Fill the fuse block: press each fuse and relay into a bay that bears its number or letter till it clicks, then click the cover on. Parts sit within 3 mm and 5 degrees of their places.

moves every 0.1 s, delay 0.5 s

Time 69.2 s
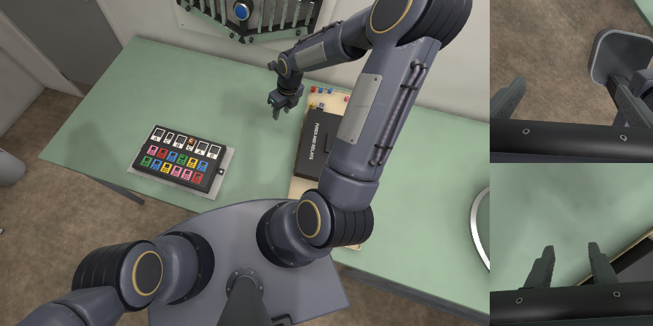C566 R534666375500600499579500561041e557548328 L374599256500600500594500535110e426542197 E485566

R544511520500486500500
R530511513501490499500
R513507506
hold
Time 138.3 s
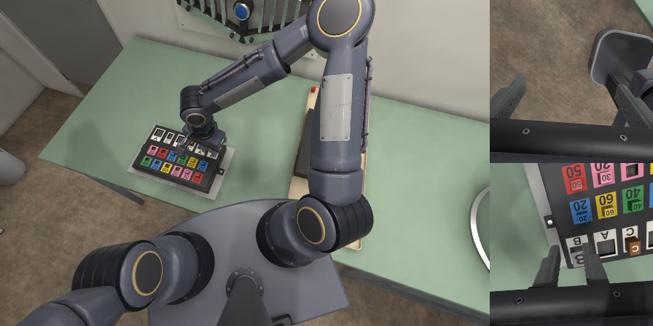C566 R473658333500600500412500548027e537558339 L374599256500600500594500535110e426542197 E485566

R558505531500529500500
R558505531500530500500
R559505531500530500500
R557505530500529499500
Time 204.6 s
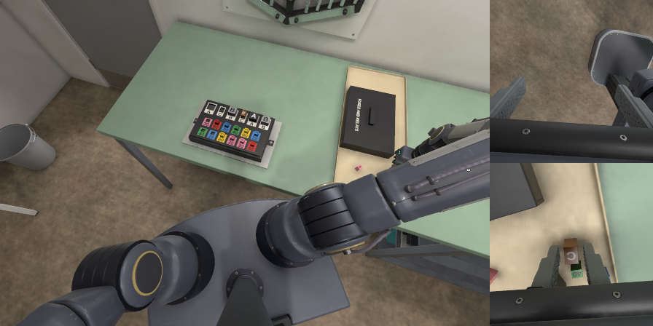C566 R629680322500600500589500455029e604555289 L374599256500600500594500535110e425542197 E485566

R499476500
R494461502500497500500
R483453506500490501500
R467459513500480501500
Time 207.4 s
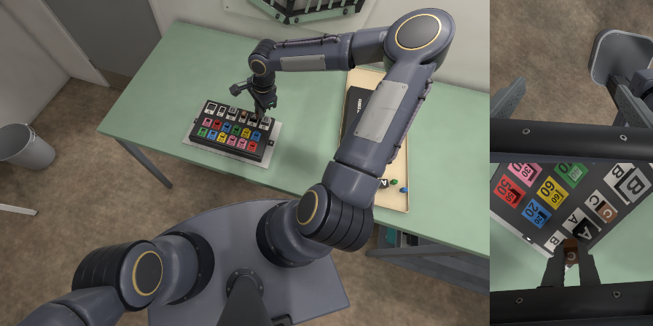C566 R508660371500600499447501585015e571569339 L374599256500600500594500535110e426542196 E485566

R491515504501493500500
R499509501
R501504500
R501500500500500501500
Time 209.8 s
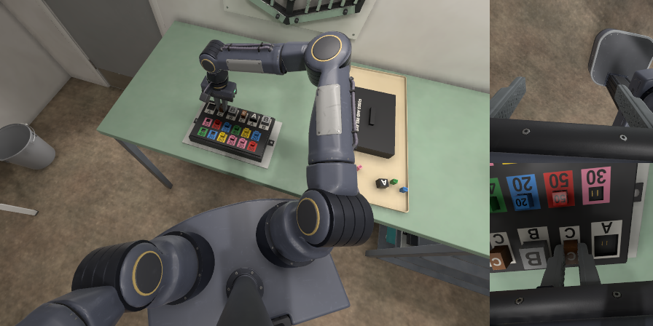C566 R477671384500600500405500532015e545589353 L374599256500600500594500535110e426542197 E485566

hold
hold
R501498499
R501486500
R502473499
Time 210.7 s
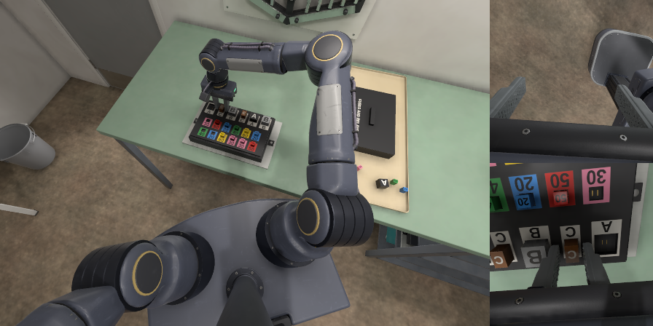C566 R477670384500600500405500532028e545588353 L374599255500600500594500535110e426542196 E485566

R562503471499510500500e554483479
R562506471499510500500
R561506471499510500500
R561506471500511500500
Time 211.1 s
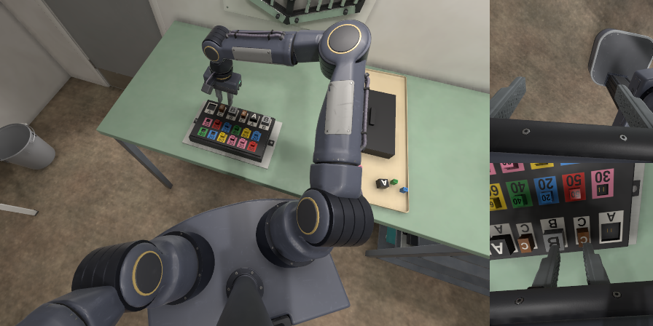C566 R483659382500600500407500536028e550581351 L374599255500600500594500535110e426542196 E485566

R561506471500511500500
R560506471499510500500e537483460
R560506472499510500500e534484458
R561507472500510499500e529483455
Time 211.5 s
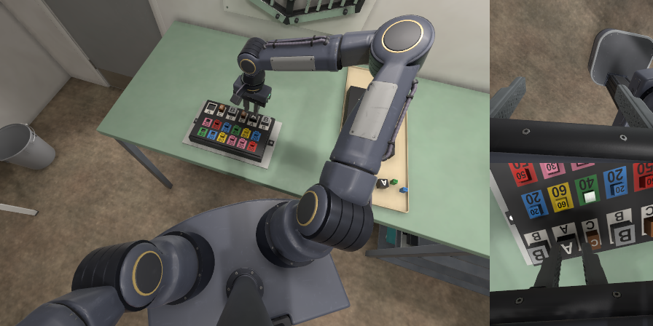C566 R507660370500600500413500548025e571573342 L374599256500600500594500535110e426542196 E485566

R562507471500510499500
R560506471500510500500
R561506471500511500500
R562506471500511500500
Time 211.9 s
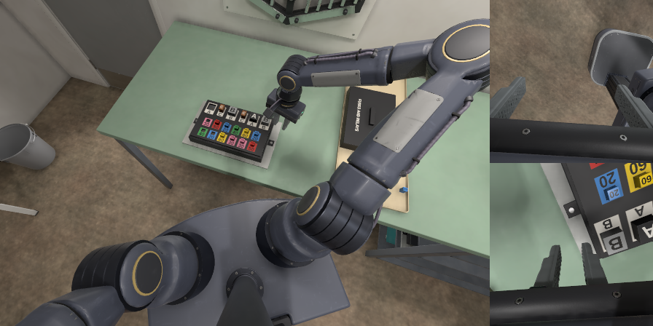C566 R532663359500600500421500561025e588565326 L374599256500600500594500535110e426542197 E485566

R560506472499510500500
R561507472499510499500e506491463
R560508472500510499500e506496467
R557509473500510500500
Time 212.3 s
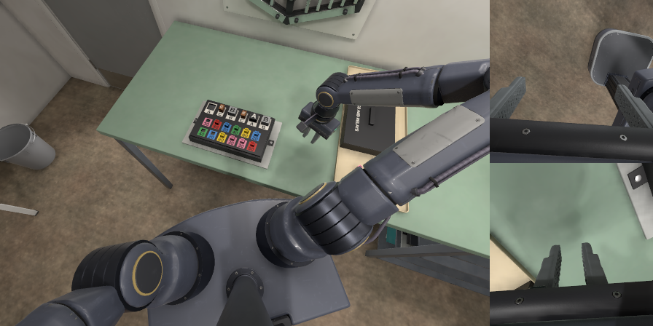C566 R557666347500600500431500572025e598557307 L374599256500600500594500535110e426542197 E485566

R545511479500508500500
R531512486500505499500
R515508493500503499500
hold
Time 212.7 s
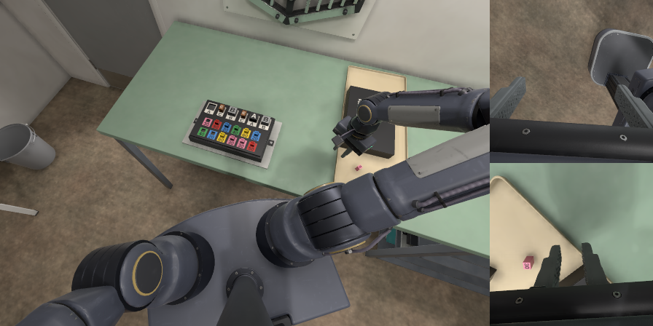C566 R582669336500600500442500582025e600551290 L374599256500600500594500535110e426542197 E485566

R500499500
hold
R500500500
R500506500500499500500
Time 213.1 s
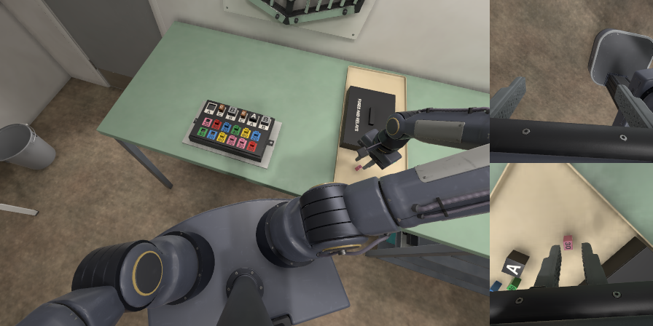C566 R599673328500600500451500587025e603552281 L374599256500600500594500535110e425542197 E485566

R500511501500498500500
R500515501
R499515501
R499512499
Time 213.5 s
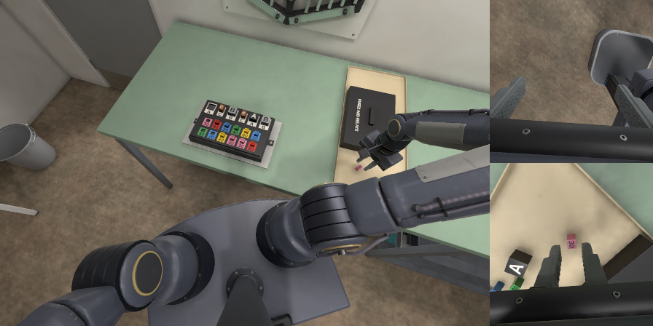C566 R599674328500600500451500587025e603553281 L374599256500600500594500535110e425542197 E485566

R499506499
R500502499
hold
hold
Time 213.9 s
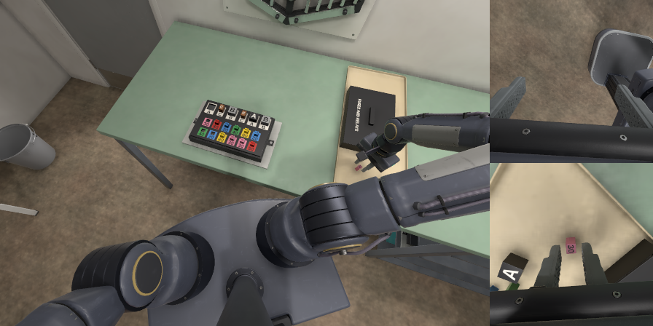C566 R600678328500600500450500587025e606556283 L374599256500600500594500535110e425542197 E485566

hold
R500500500500500500475
hold
hold
hold
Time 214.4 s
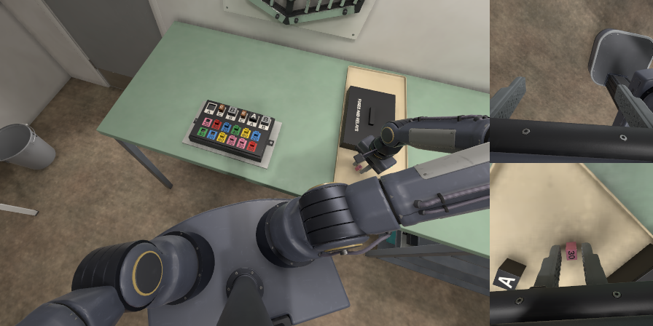C566 R599681328500600500450500587025e607558284 L374599256500600500594500535110e425542197 E485566

hold
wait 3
R499491500
R499477500
R495463501500501500500e480474486
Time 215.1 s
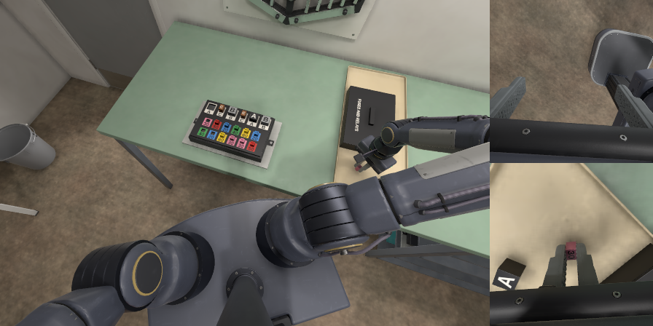C566 R599681328500600500450500587012e607558284 L374599256500600500594500535110e425542197 E485566

R486454504500503500500e471468486
R471458509500505500500
R455472515500508500500
R443486519500510501500
R439496520500511501500
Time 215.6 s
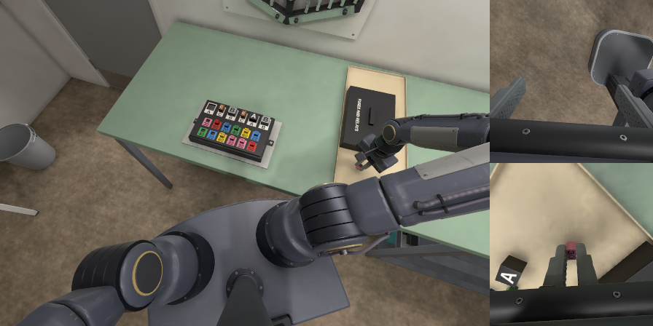C566 R599677328500600500450500587011e605555283 L374599256500600500594500535110e425542197 E485566

R439500520500511501500
R440500520500511500500
R440500520500511500500e501517542
R439500520500511501500e498519546
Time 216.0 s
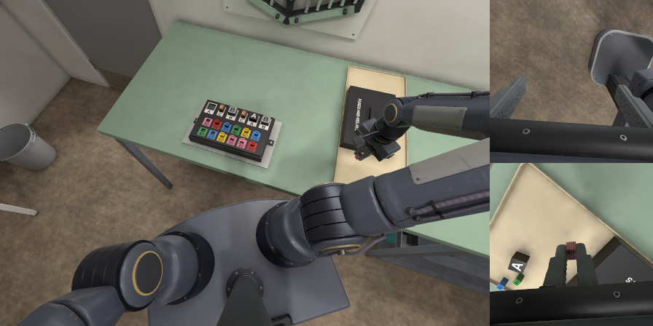C566 R589661331501600500456500590011e594543281 L374599256500600500594500535110e426542197 E485566

R438500520500511501500e491519549
R438499520500511500500e483518550
R439499519500511500500e477519548
R439499519500511500500e471518547
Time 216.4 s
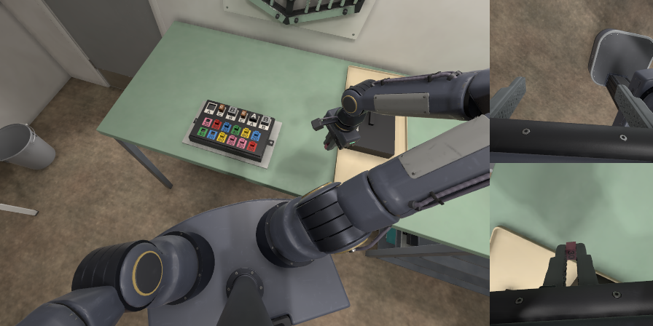C566 R564660340501600500471500596011e592545294 L374599256500600500594500535110e426542197 E485566

R439500520500512501500e465518545
R439500520501511501500e461517540
R439500519501511500500e457517536
R440499518501511500500e455517531
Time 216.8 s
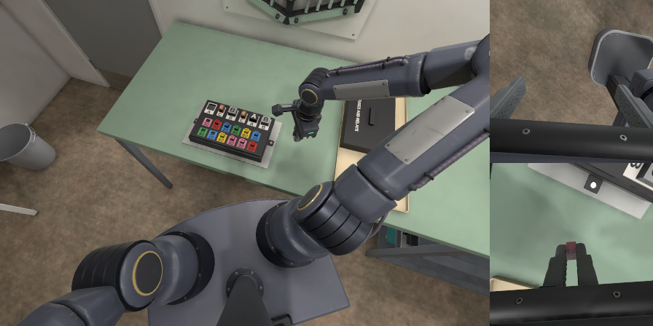C566 R538660348501600499485501599011e589553314 L374599256500600500594500535110e426542197 E485566

R440499519500511500500
R440499519500511501500
R439500519501511501500
R440502519501511501500
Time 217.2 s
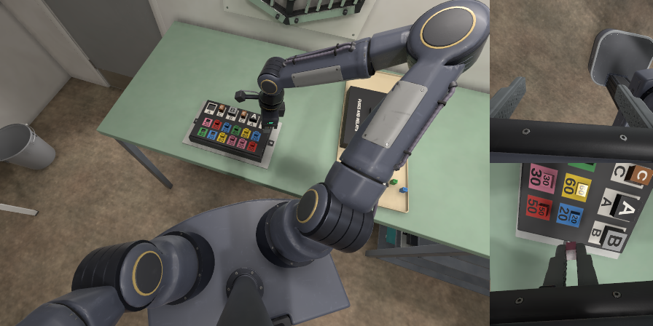C566 R513661356500600499502501600011e575561332 L374599256500600500594500535110e426542196 E485566

R447507517501509500500e452522512
R460513513500507500500
R476516508500505501500
R491514503501502501500
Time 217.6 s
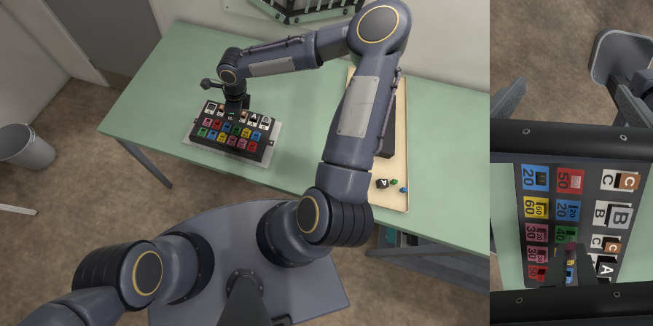C566 R488661364501600499517501598011e555568344 L374599256500600500594500535110e426542196 E485566

R499510500
hold
hold
hold
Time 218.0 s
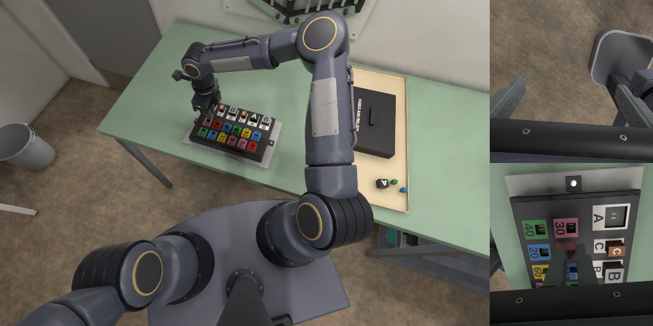C566 R466664371501600499530501595011e536576349 L374599256500600500594500535110e426542196 E485566

hold
hold
R502499499
hold
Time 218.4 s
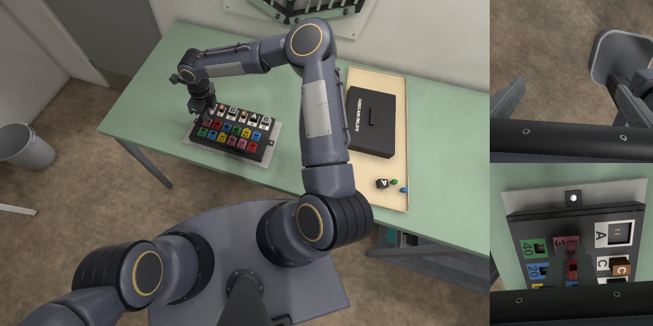C566 R464668372500600500532500595011e532579350 L374599256500600500594500535110e426542196 E485566

R502499499
hold
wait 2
R502501500500501500500
R502503500
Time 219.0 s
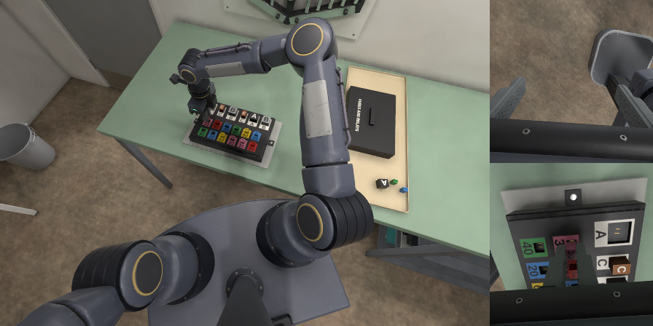C566 R464668372500600500532500595011e533579350 L374599256500600500594500535110e426542196 E485566

R502505500
R501505499
R501508499
R501511499
R501514500
R501517500
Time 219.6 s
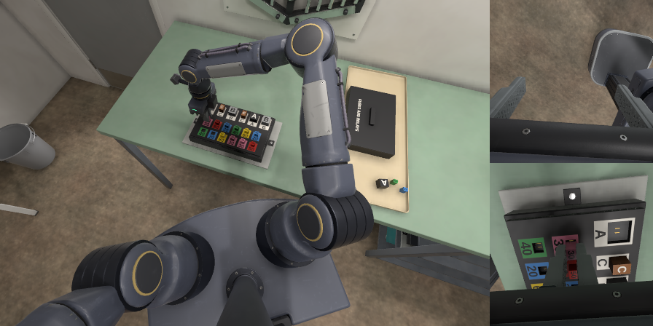C566 R464669372500600500533500594011e533579350 L374599256500600500594500535110e426542196 E485566

R501515500
R501514500
R501507500
R501500499
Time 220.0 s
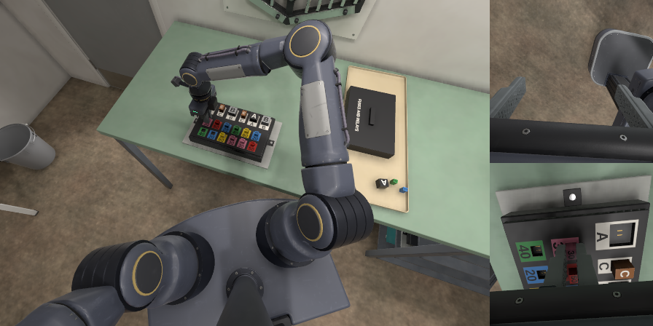C566 R464671372500600500533500594011e532580351 L374599256500600500594500535110e426542197 E485566

R501498499
hold
hold
hold
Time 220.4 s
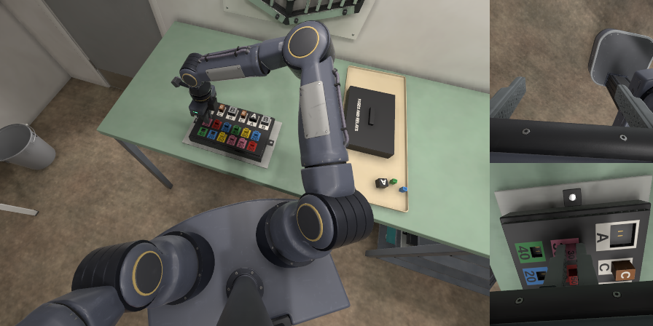C566 R464672373500600500533500594011e532581351 L374599256500600500594500535110e426542197 E485566

R501498500500500500514
hold
hold
hold
hold
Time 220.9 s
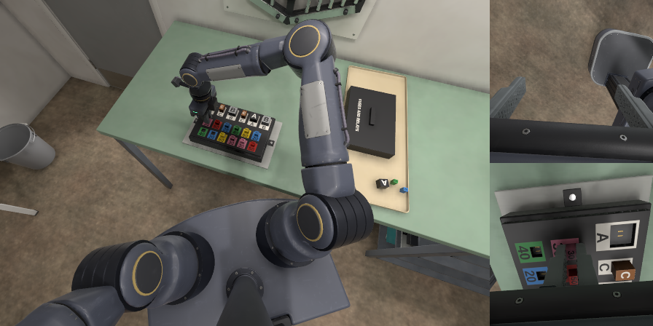C566 R464671372500600500533500594011e532580350 L374599256500600500594500535110e426542196 E485566

hold
R501497499e503502501
R501485499
R503473498
R510469496500503500500
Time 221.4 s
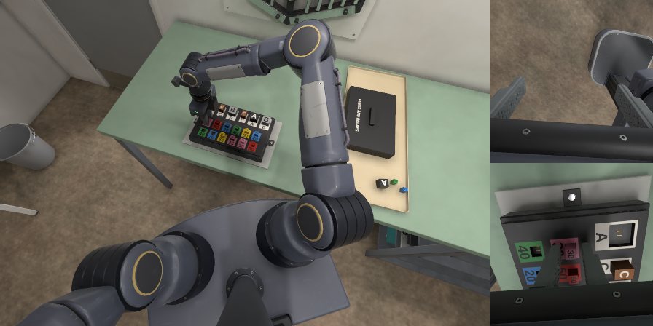C566 R464671372500600500533500594025e532580350 L374599256500600500594500535110e426542196 E485566

R521475492500506500500
R538485487500511500500
R554494481500515500500e546476487
R562501478500517500500e550478483
R563504478500518500500
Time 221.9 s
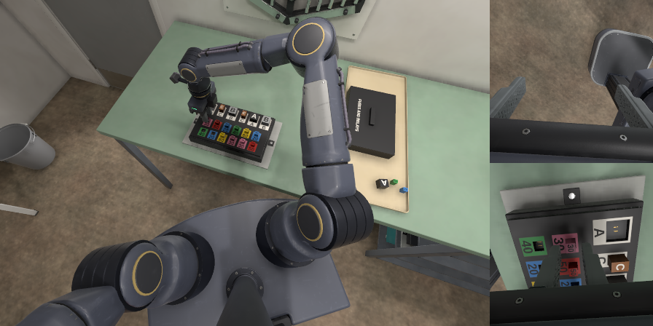C566 R464666372500600500533500594025e534578349 L374599256500600500594500535110e426542196 E485566

R563505478499518500500
R562504478499517500500
R562504477500517500500
R562504477500518500500e536480465
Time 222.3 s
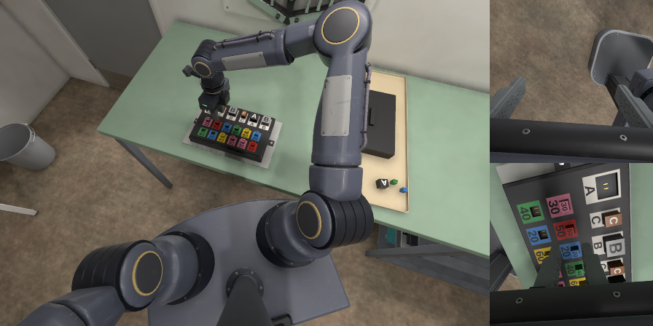C566 R478659367500600500546500589025e547568345 L374599256500600500594500535110e426542196 E485566

R562505477500518500500e533482464
R563505477499518500500
R563504478499517500500
R562504478500517499500
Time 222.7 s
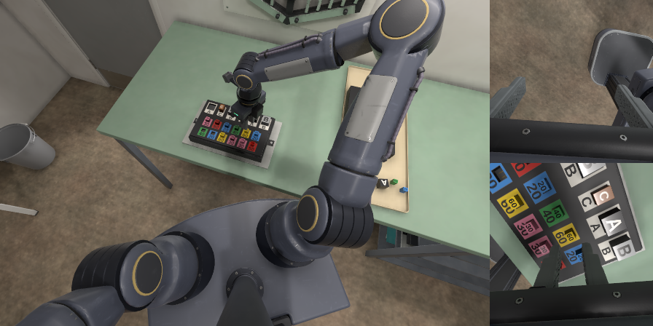C566 R504660358500600500567500574025e565558335 L374599256500600500594500535110e426542197 E485566

R562505478500518499500
R561505477500518500500
R562504478500518500500
R563504478500518500500
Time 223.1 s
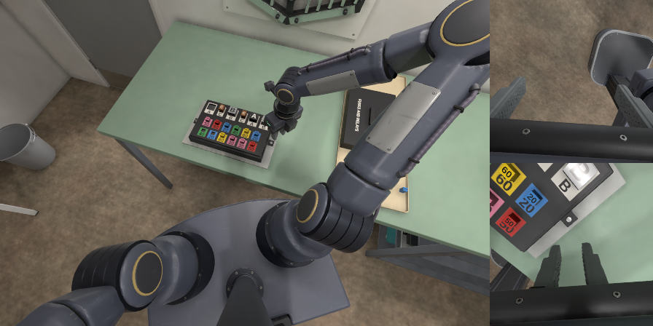C566 R530663349499600500584501554025e579550319 L374599256500600500594500535110e426542197 E485566

R563505478500518499500
R562505478500517499500e508498477
R564504478500518499500
R563504477500518500500
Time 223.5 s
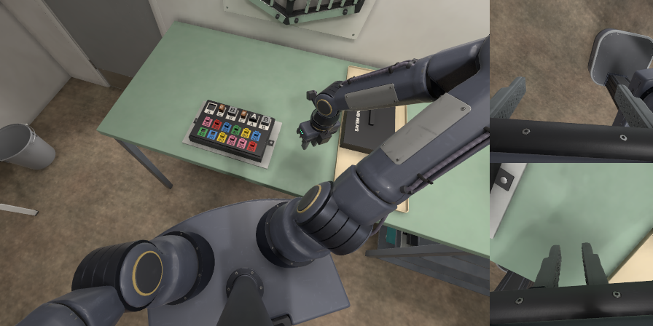C566 R555665340499600500595501532025e584543303 L374599256500600500594500535110e426542197 E485566

R563505477500518500500
R562505478499518500500
R562506478499518499500
R558507479500516499500
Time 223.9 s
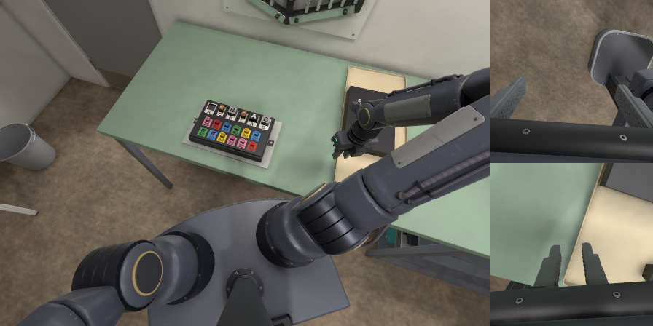C566 R581667331499600500600501507025e587541292 L374599256500600500594500535110e426542197 E485566

R546510483500513499500
R531511488500509500500
R515507495500505500500e511509496
R506503498
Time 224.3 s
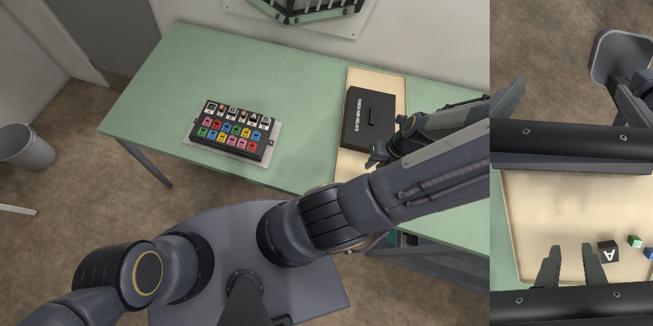C566 R607669322499600500598501481025e592543286 L374599256500600500594500535110e425542197 E485566

hold
hold
R499499500
R499499500
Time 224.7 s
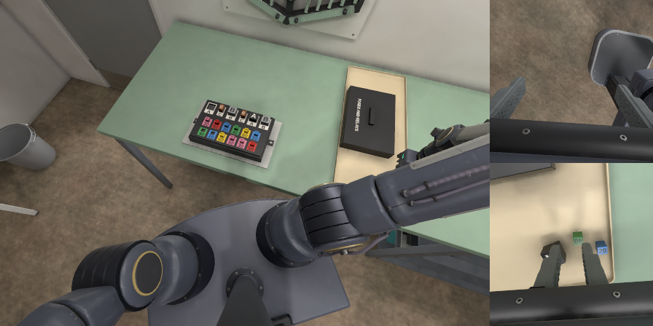C566 R626673315499600500593501463025e599548283 L374599256500600500594500535110e425542197 E485566

R498499501
R497499501
hold
hold
hold
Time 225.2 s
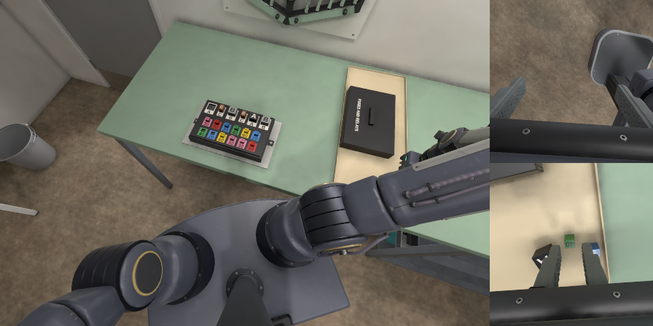C566 R628674314499600500592501461025e600549282 L374599256500600500594500535110e425542197 E485566

R500506501500499500500
R501512501
R501516500500499500500
R500515500
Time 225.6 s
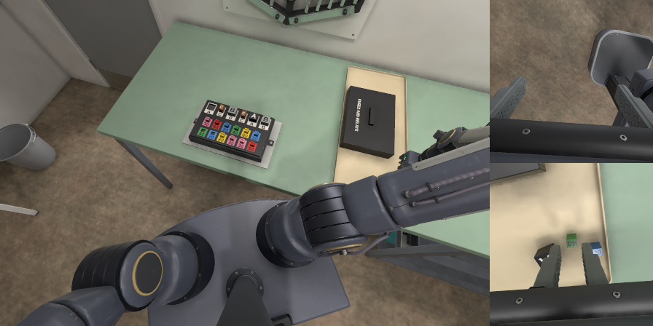C566 R627674315499600500592501461025e600549282 L374599256500600500594500535110e425542197 E485566

R499511500
R499506500
hold
hold
hold
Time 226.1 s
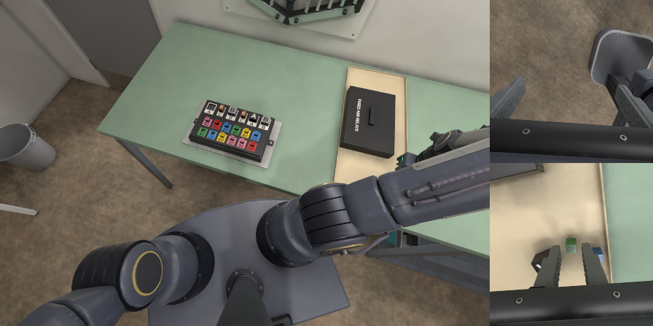C566 R627678315499600500593501462025e602552284 L374599256500600500594500535110e425542197 E485566

hold
hold
R500500499
hold
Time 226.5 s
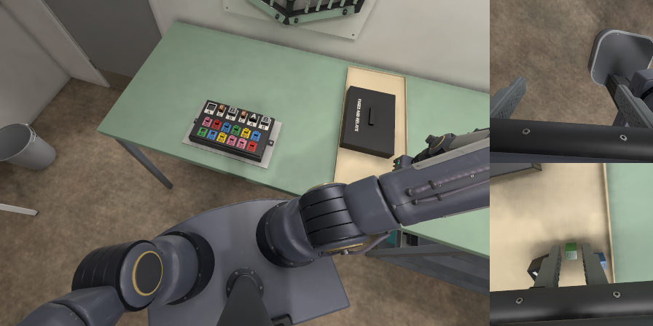C566 R627681315499600500593501462025e604554285 L374599256500600500594500535110e425542197 E485566

hold
R500500500
hold
R500500500500500500475
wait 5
R499497500
R499484500
R498469500500499500500
